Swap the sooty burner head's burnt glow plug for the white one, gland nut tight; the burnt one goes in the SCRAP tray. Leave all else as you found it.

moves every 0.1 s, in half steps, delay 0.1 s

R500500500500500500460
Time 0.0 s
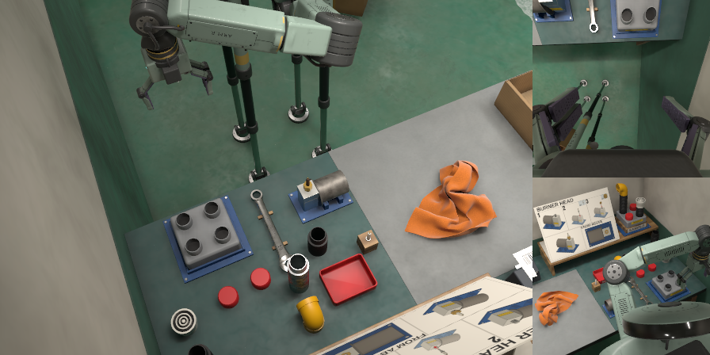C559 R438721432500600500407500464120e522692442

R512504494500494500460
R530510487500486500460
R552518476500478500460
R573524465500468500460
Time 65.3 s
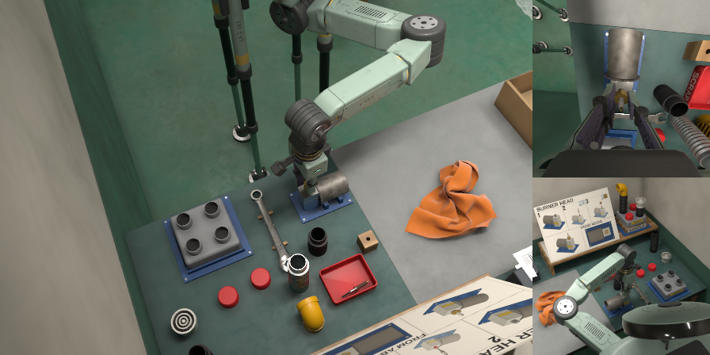C559 R507766401500600500537500407018e573718462

R500504500500608500500e500500500
R500504500500608500500
R500504500500608500500
R500504500500608500500e502502501
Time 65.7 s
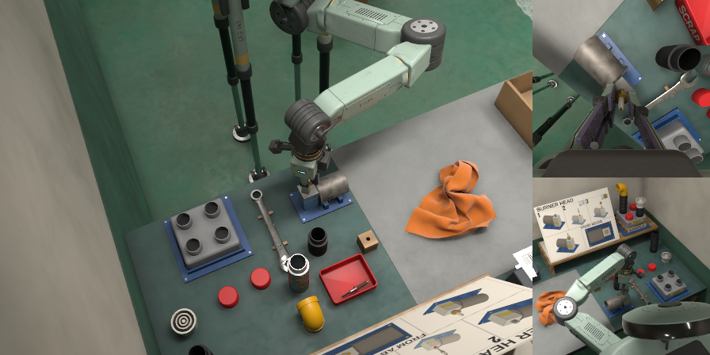C559 R507766401500600500459500409018e573720461

R500504500499608502500e502486507
R500504500500606500500
R500504500500594500500
R500504500500578500500
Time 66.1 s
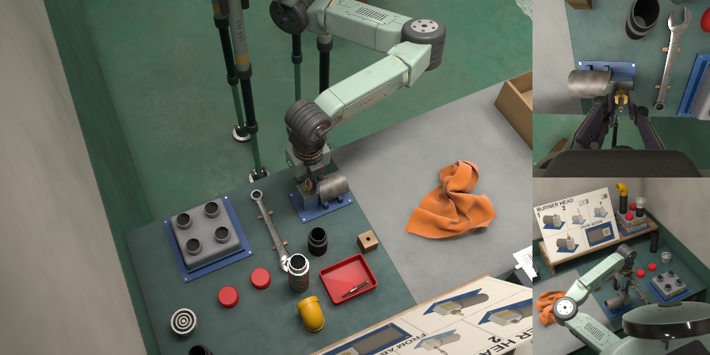C559 R508766401500600500406500467018e573720461

R500504500500548500500
hold
hold
hold
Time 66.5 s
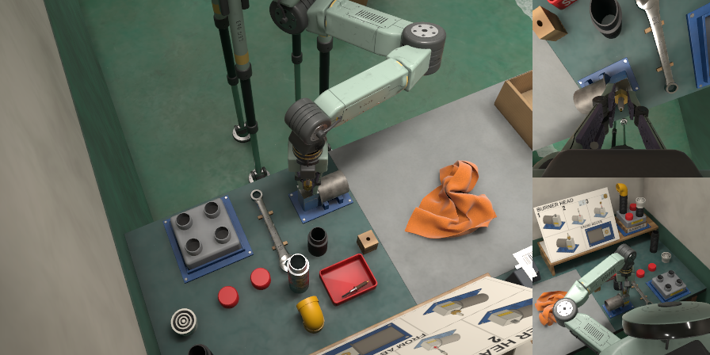C559 R508766401500600500400500503018e573722461

R500504500500500500510
R500504500500500500507
hold
hold
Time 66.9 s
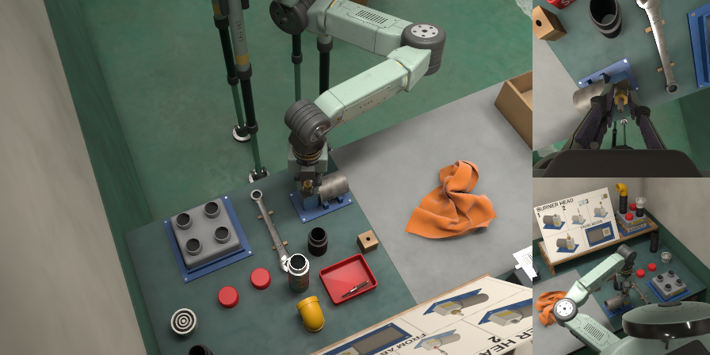C559 R508767401500600500400500503025e573722461

R500498500500480500500
R501498498500442500500
R501500498500412500500
R500500500500396500500
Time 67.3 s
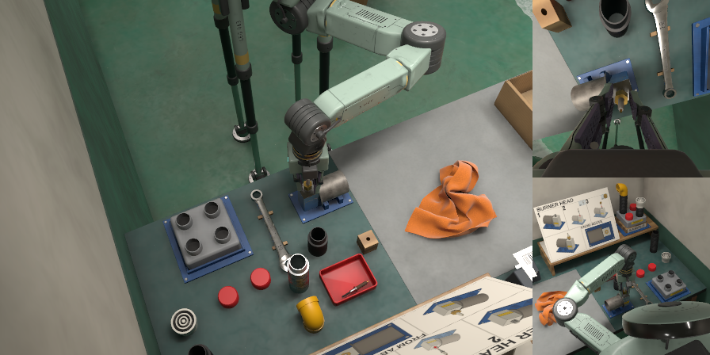C559 R508766401500600500401500484025e573721461

R500498500500390500500
R500498500499392502500
R500498500499388502500
R500500500500388500500
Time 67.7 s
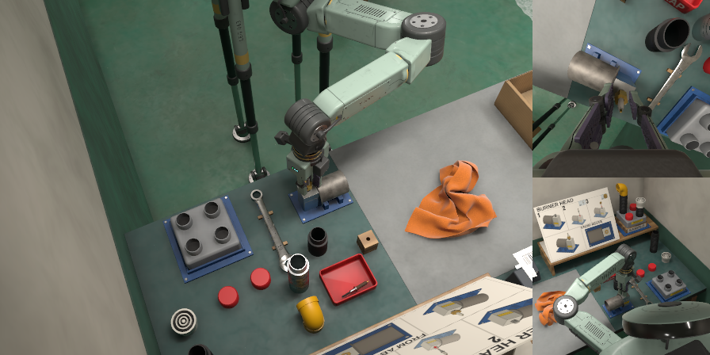C559 R508766401500600500443500418025e573715463

R500500500500390500500
R500500500500388500500
R500500500500392500500
R500500500500392500500e499496502
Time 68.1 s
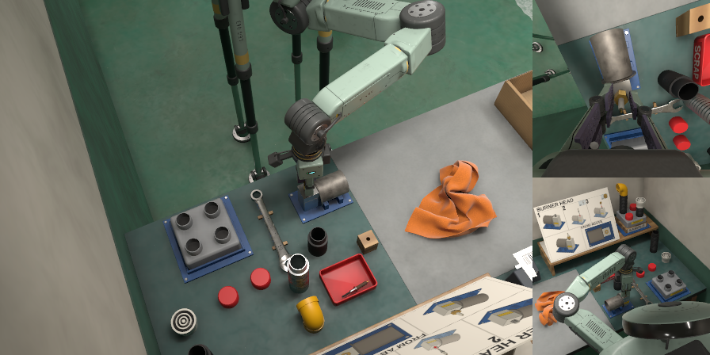C559 R508766401500600500524500403025e572709465

R500500500500392500500
R500500500499390502500e500498503
R500498500500390500500e503506500
R500500500500390500500
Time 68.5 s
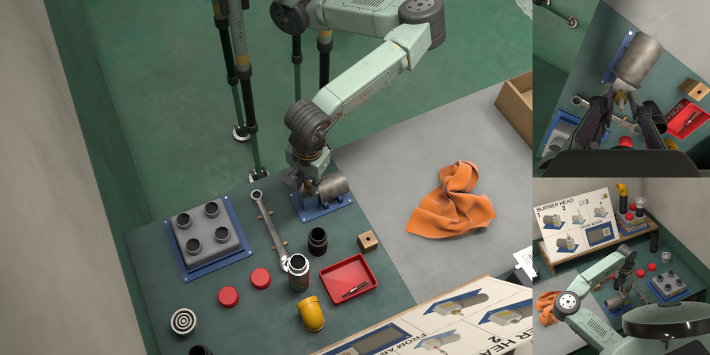C559 R508766401500600500588500452025e571707465

R501500498500390500500e501506498
R500500500500388500500
R500502500500392500500e500498500
R500500500500390500500e503504500
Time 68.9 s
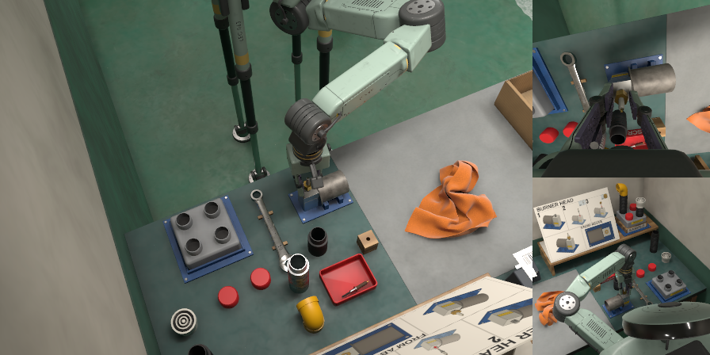C559 R508766401500600500595500532025e571707465

R499500502500388500500e502500501
R500500500500388500500e501506498
R500498500500392500500
R500500500500392500500e495480506
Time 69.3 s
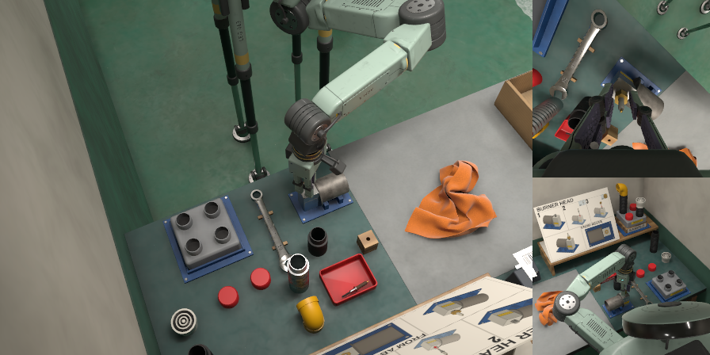C559 R508766401500600500548500588025e572708465

R500500500500396500500
R500500500500410500500
R501500498500438500474
R500500500500470500500
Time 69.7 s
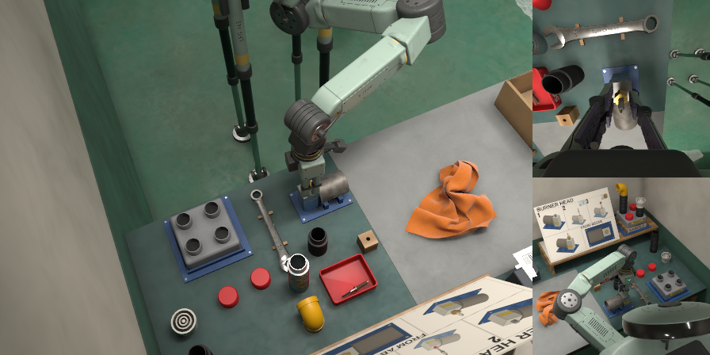C559 R508766401500600500465500594025e570702466

hold
hold
hold
hold
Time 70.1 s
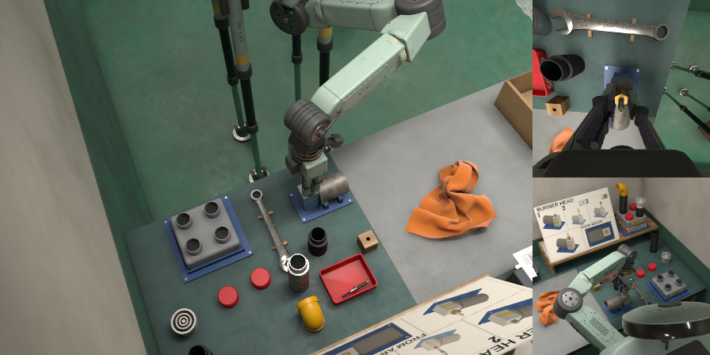C559 R508766401500600500453500588019e569701467

hold
hold
R500500500500538500500
R500500500500580500500
R500500500500600500500e513540490
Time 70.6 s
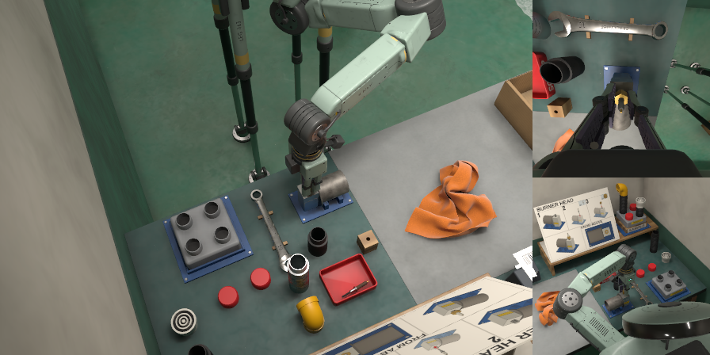C559 R508766401500600500463500593018e570702466

R500500500500604500500
R500500500500608500500
R500500500500610500500
R500500500500608500500
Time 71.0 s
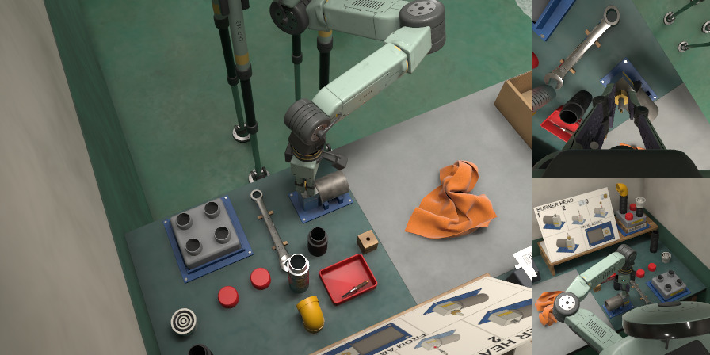C559 R508766401500600500541500591018e572710464

R500500500500610500500
R500500500500610500500
R500500500500612500500e501536488
R500500500500608500500
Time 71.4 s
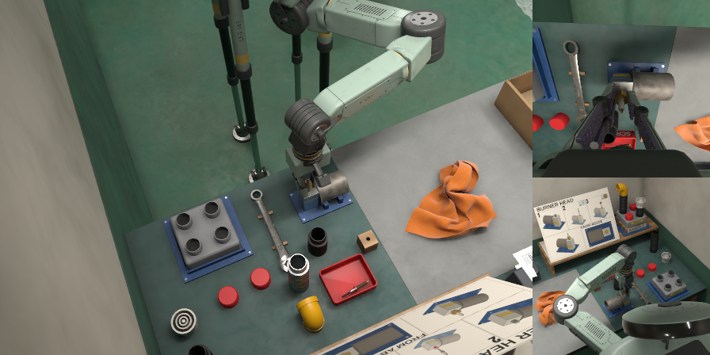C559 R508766401500600500595500532018e573716463

R500500500500608500500
R500500500500610500500e500492503
R500500500500610500500
R500500500500610500500
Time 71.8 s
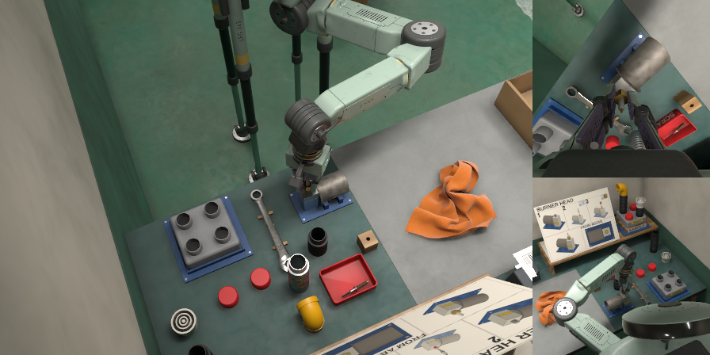C559 R508766401500600500588500452018e573719462

R500500500500610500500e500508497
R500500500500610500500e499490502
R500500500500608500500
R500500500500610500500
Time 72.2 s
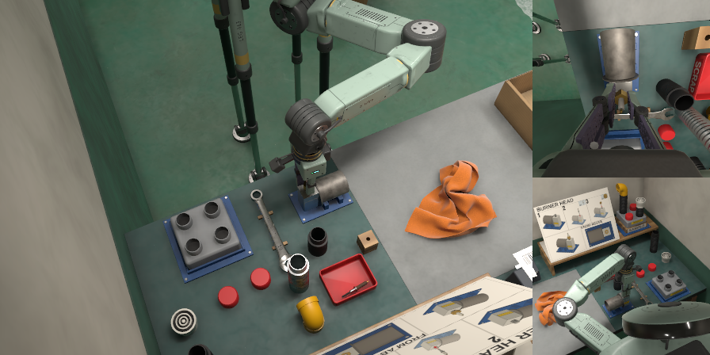C559 R508766401500600500523500403018e573720462

R500500500500612500500e499490502
R500500500500610500500
R500500500500612500500e502502501
R500500500500612500500
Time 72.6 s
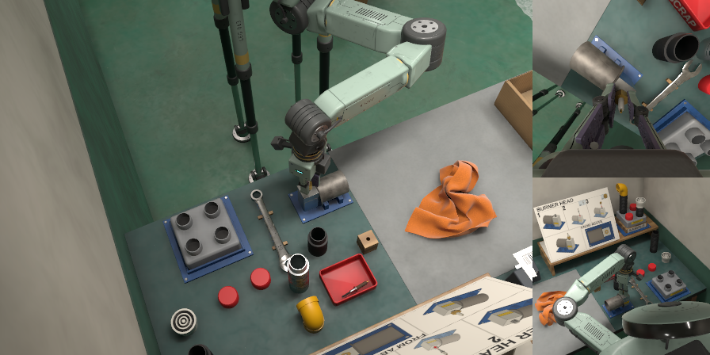C559 R508766401500600500444500417018e573720461

R500500500500608500500e500492503
R500500500500598500500
R500500500500582500500
R500500500500546500500
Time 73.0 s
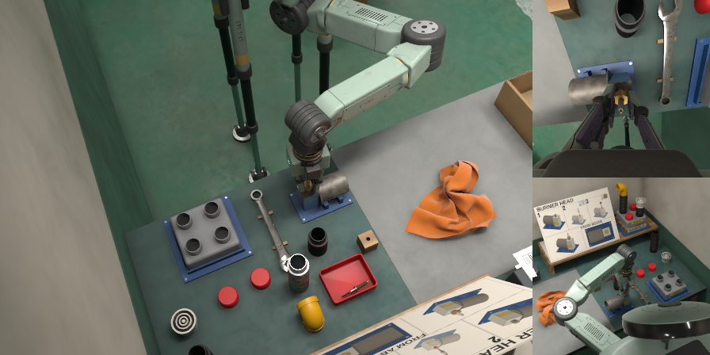C559 R508766401500600500403500475018e573720461

hold
R500500500500502500500
hold
R500500500500500500510
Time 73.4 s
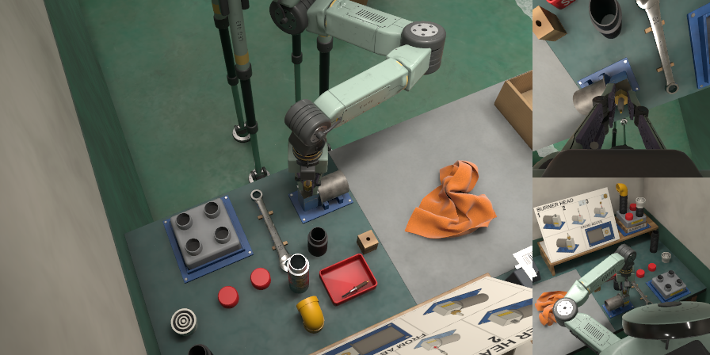C559 R508766401500600500400500503018e573721461

R500500500500500500507
hold
hold
R500500500499494502500
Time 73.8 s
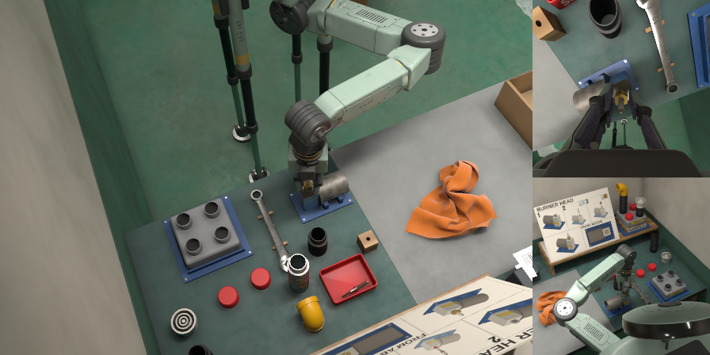C559 R508766401500600500400500503025e573721461

R500500500500460500500
R500500500500424500500
R500498500500404500500
R500500500500394500500
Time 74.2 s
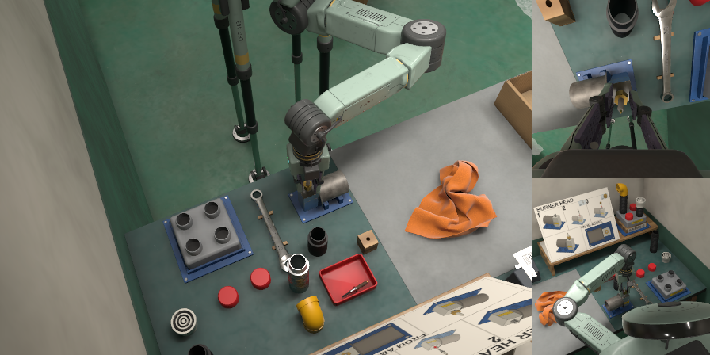C559 R508766401500600500403500474025e573720462

R500500500500390500500e497466510
R500500500500388500500
R500498500500392500500
R500500500500390500500
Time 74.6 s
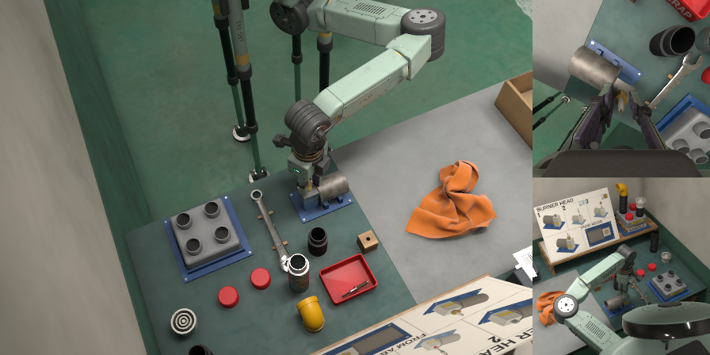C559 R508766401500600500453500412025e572713463

R500500500500390500500
R500500500500390500500e499488504
R501500498499390502500e502502501
R500500500499390502500e500498503
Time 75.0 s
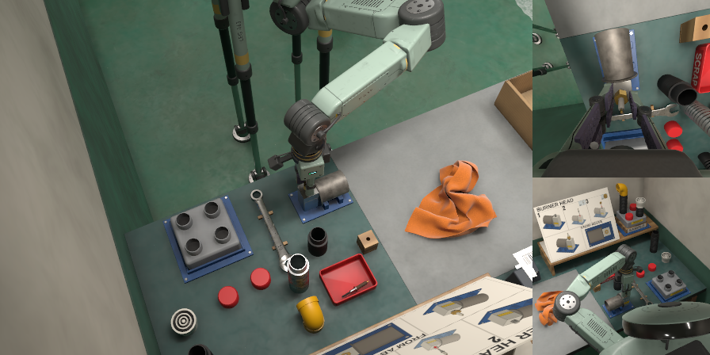C559 R508766401500600500533500406025e571708465

R502498501500390500500e501504498
R500498500500388500500
R500502500500388500500e500500500
R500500500500392500500e501506498
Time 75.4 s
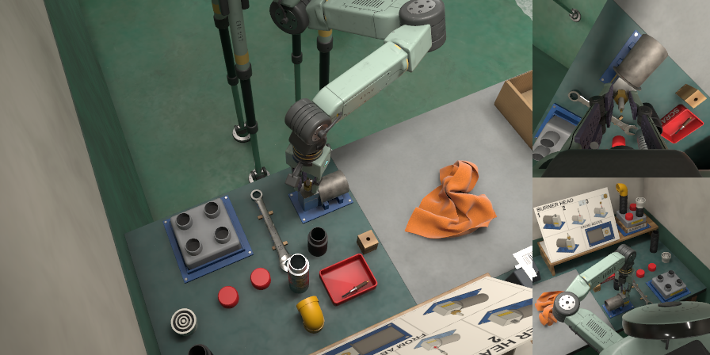C559 R508766401500600500592500462025e571707465

R500500500500390500500e500500500
R500500500500392500500e501506498
R500500500500390500500
R500500500502392501500e500500500
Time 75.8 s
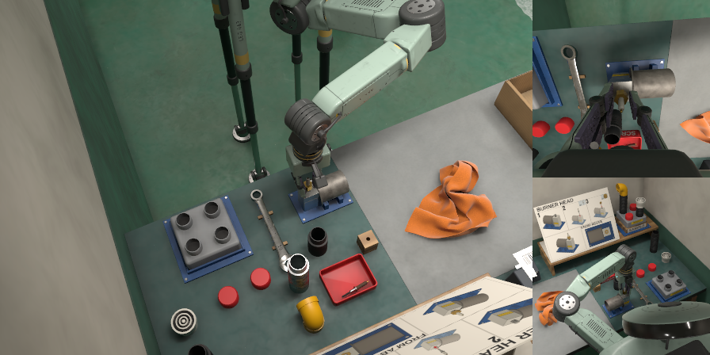C559 R508766401500600500590500543025e572708465

R500500500500390500500e501504498
R500500500500390500500
R500500500500392500500e500500500
R500500500500394500500e501506498
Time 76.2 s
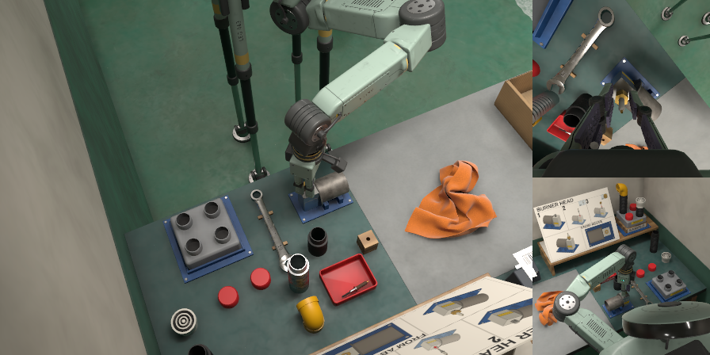C559 R508766401500600500529500596025e571706465

R500502500502402501500
R500498500500420500500
R500498500500454500500
R500500500500484500500
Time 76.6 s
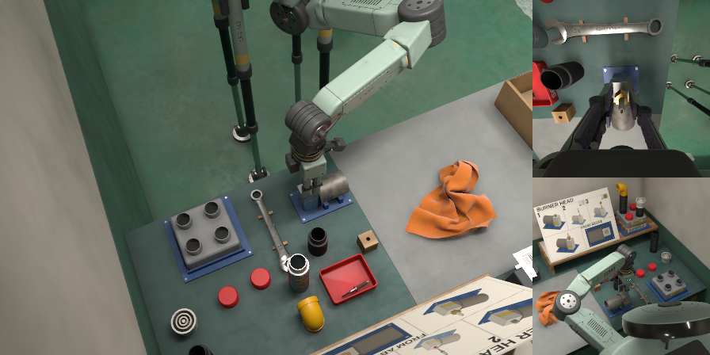C559 R508766401500600500459500591025e571705466

hold
R500500500500500500474
hold
hold
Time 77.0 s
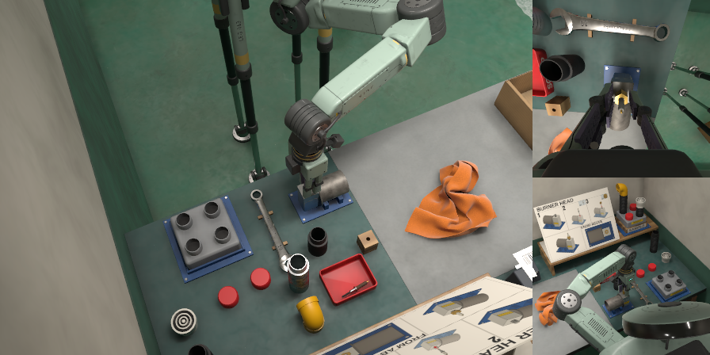C559 R508766401500600500453500588025e570704466

hold
hold
hold
hold
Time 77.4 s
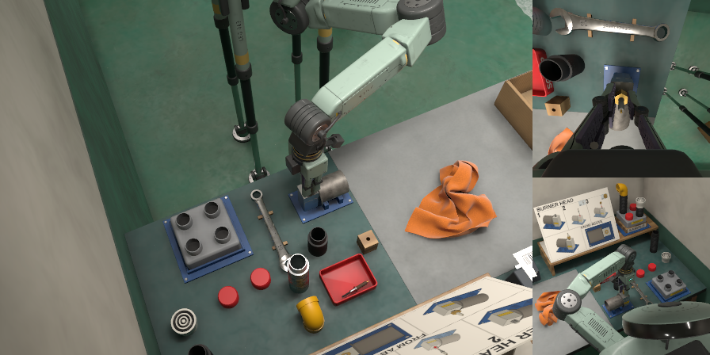C559 R508766401500600500453500588018e570704466

hold
R500500500500540500500
R500500500500580500500
R500500500500600500500e509534492
R500500500500606500500
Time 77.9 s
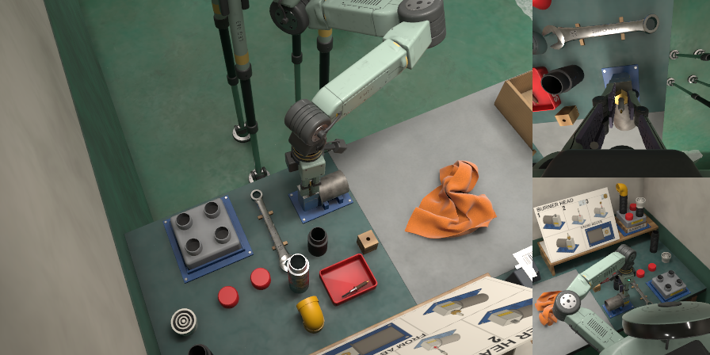C559 R508766401500600500472500596018e571706465

R500500500500610500500
R500500500500608500500
R500500500500610500500
R500500500500612500500e504534491
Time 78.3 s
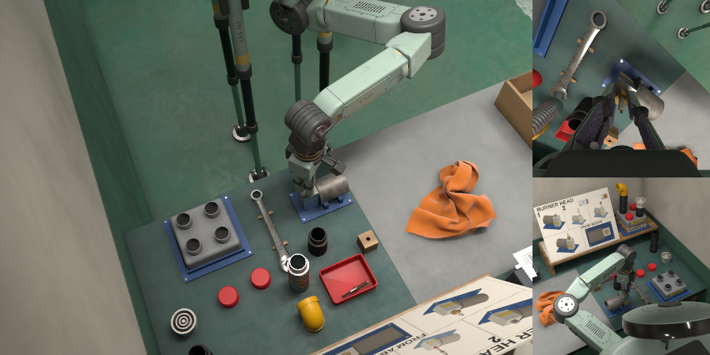C559 R508766401500600500558500582018e572713463

R500500500500608500500
R500500500500610500500
R500500500500612500500
R500500500500610500500e500500500
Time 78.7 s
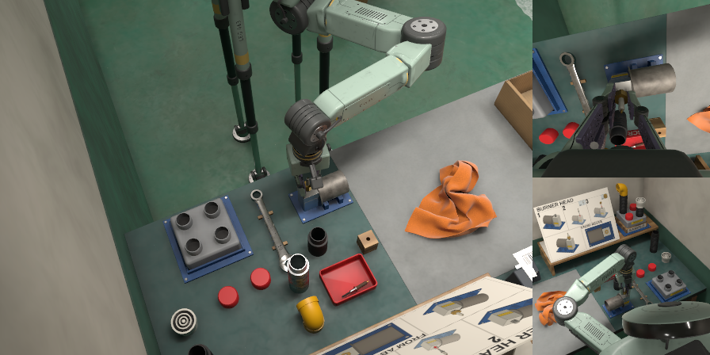C559 R508766401500600500599500512018e573719462

R500500500500610500500e500494503
R500500500500610500500
R500500500500610500500e500500500
R500500500500612500500e499490502
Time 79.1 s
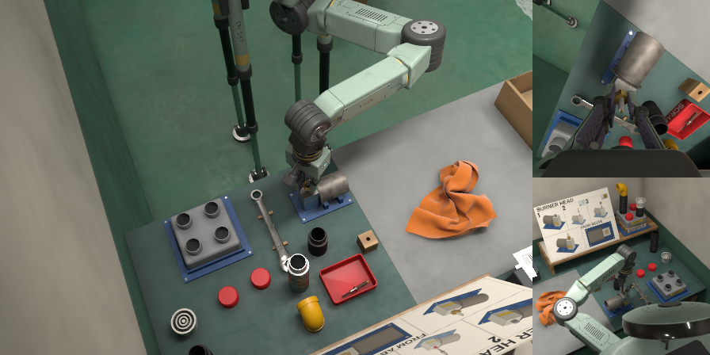C559 R508766401500600500576500435018e573721461

R500500500500608500500
R500500500500608500500
R500500500500610500500e500492503
R500500500500610500500
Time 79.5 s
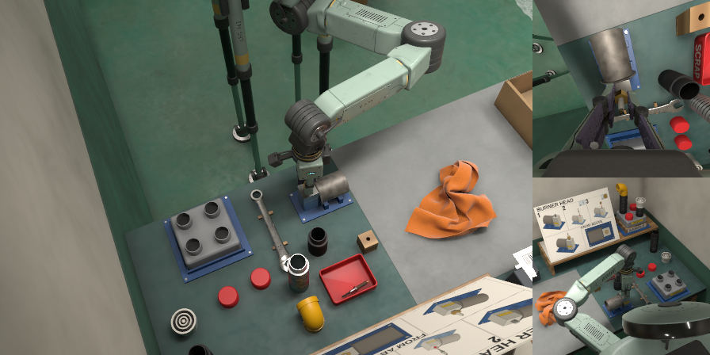C559 R508767401500600500502500400018e573721461

R500500500500610500500
R500500500500608500500e500508497
R500500500500610500500e499484504
R500500500500610500500
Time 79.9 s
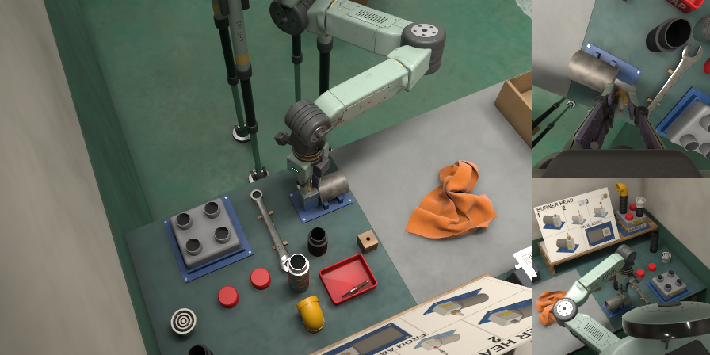C559 R508767401500600500428500430018e573721461

R500500500500598500500
R500500500500580500500
R500500500500548500500
hold
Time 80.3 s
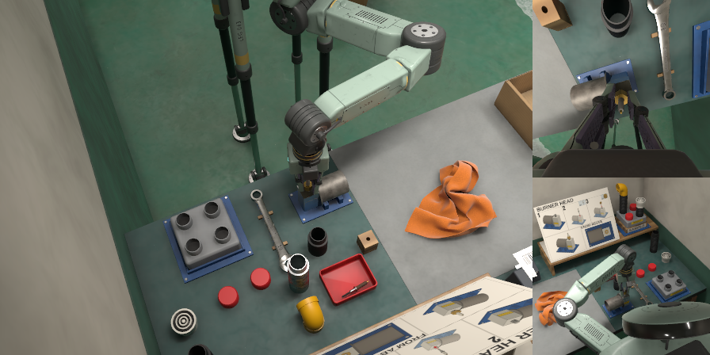C559 R508767401500600500400500496018e573722461

R500500500500502500500
hold
R500500500500500500510
R500500500500500500507
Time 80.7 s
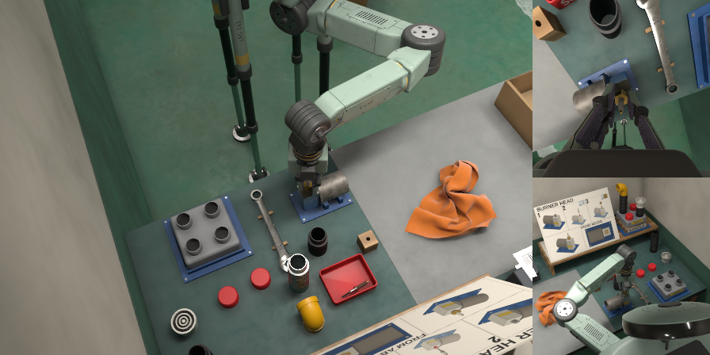C559 R508767401500600500400500503018e573723461

hold
hold
R500500500500494500500
R500500500500460500500
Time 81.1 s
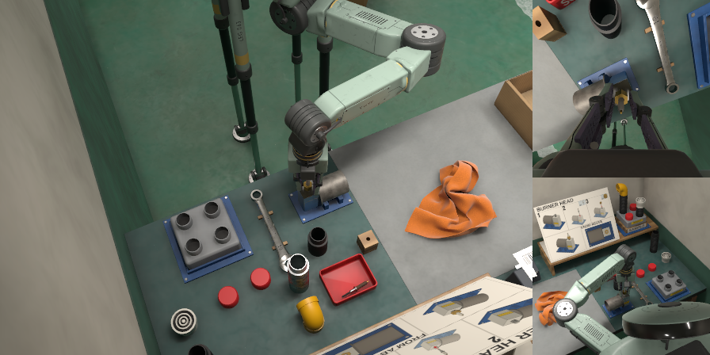C559 R508767401500600500400500503025e573723461

R500500500500424500500
R500500500500404500500
R500500500500394500500
R500500500500390500500
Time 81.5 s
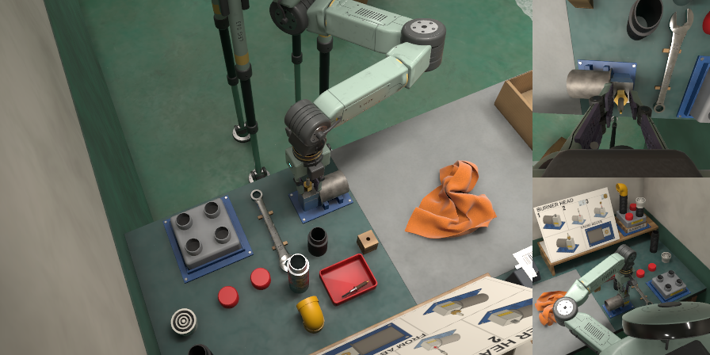C559 R508767401500600500415500447025e573720462

R500500500500390500500
R500500500499390502500
R502500501500390500500
R500498500500390500500
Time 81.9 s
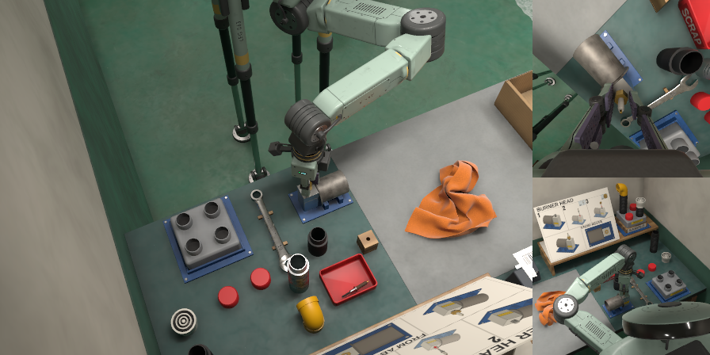C559 R508767401500600500472500404025e573714463

R500498500500390500500
R500500500500390500500
R500500500499388502500e500494503
R500500500499392502500
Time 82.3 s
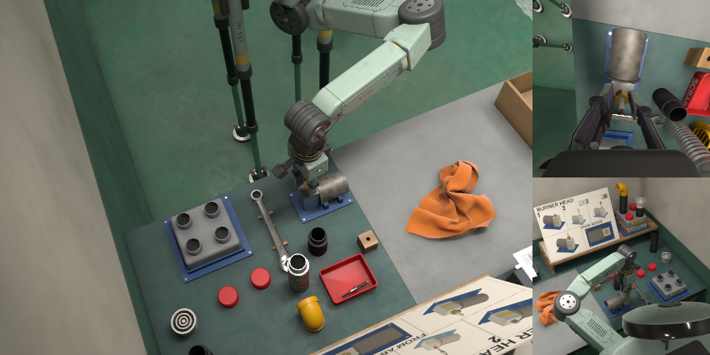C559 R508767401501600500561500421025e571707465

R500502500500390500500e502510497
R500500500500390500500
R500500500500392500500e499494502
R500498500500390500500e501506498
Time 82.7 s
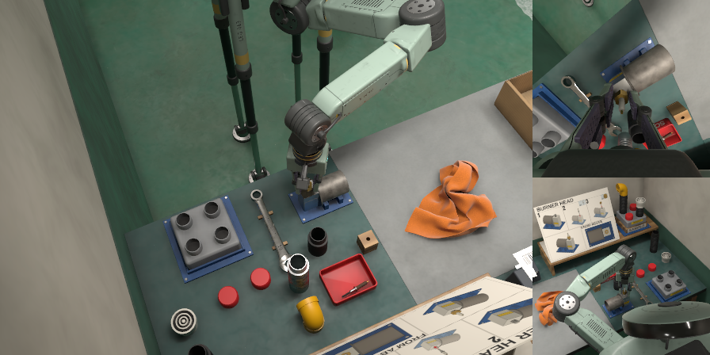C559 R508767401500600500600500491025e572707465

R500500500500388500500
R501500498500390500500e501506498
R500498500500390500500
R500502500502392501500e499494502
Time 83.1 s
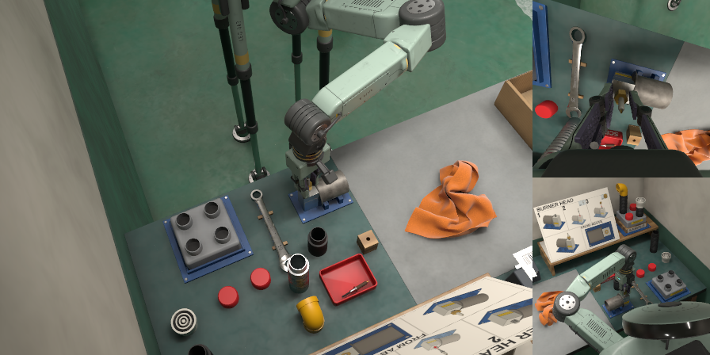C559 R508767401500600500573500568025e572708465

R500500500500390500500e501506498
R500500500500390500500
R500500500500394500500e495480506
R500498500500402500500
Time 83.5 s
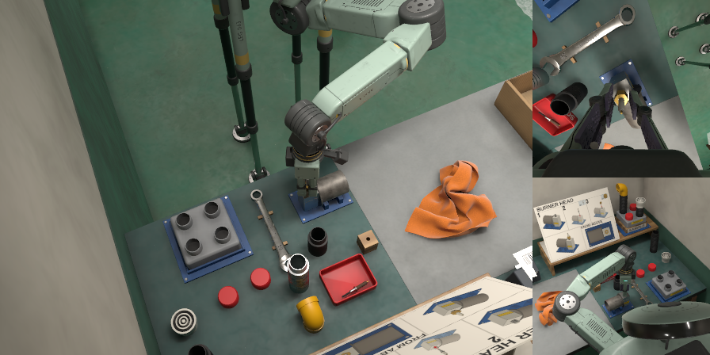C559 R508767401500600500499500600025e571707465

R500500500500420500500
R500500500500454500500
hold
hold
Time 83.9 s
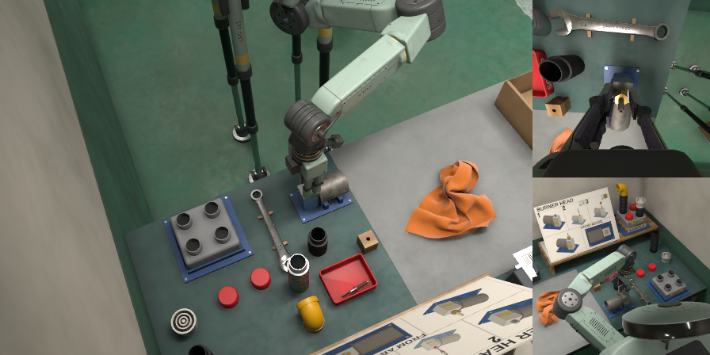C559 R508767401500600500453500588025e570702466

R501500498500500500474
hold
R500500500
hold
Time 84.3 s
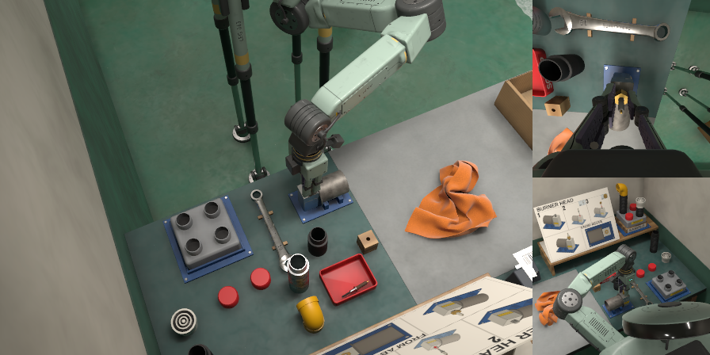C559 R508767401500600500453500588019e570702466

hold
hold
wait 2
R500500500500538500500
R500500500500580500500
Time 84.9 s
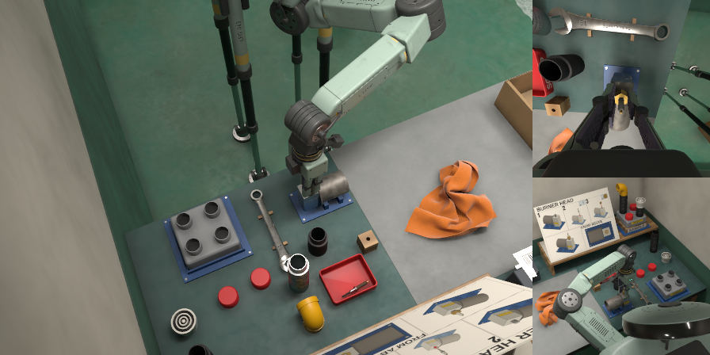C559 R508767401500600500453500588018e570702466

R500500500500600500500
R500500500500606500500
R500500500500608500500e510538490
R500500500500610500500
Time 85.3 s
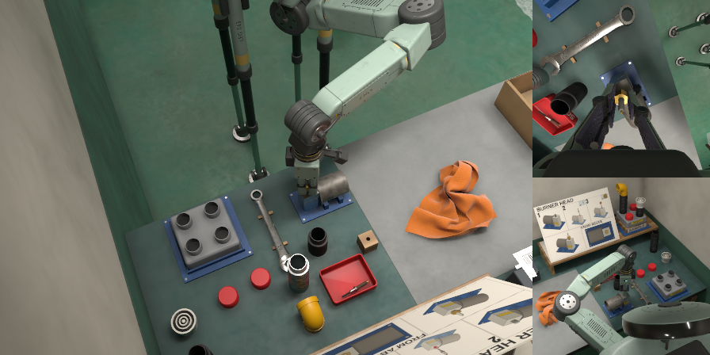C559 R508767401500600500519500598018e571707465

R500500500500608500500
R500500500500610500500
R500500500500610500500
R500500500500610500500
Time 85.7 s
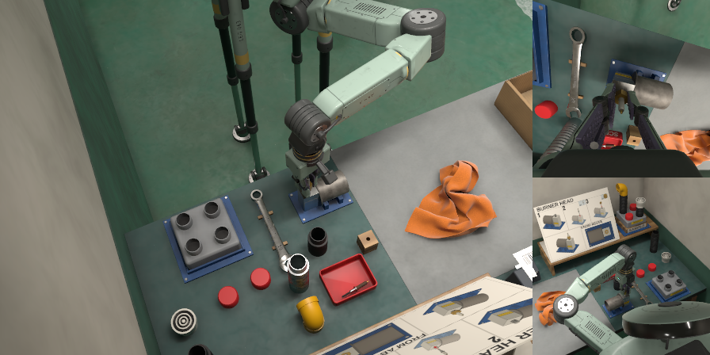C559 R508767401500600500585500552018e573715463

R500500500500608500500
R500500500500610500500e502534491
R500500500500610500500e501510498
R500500500500612500500e499492502
